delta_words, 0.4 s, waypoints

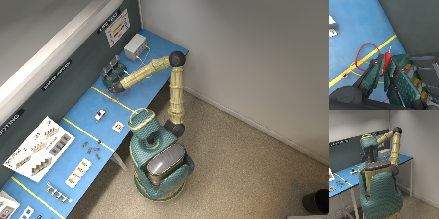R -475 1703 1000, -54 77 35, -3 -43 90, 11. Base. Camera 1847, -1 90 43, 100 1 0

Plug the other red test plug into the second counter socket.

R right 103 up 29 away 106 cw 13 tipright 1 close 11 B500500500
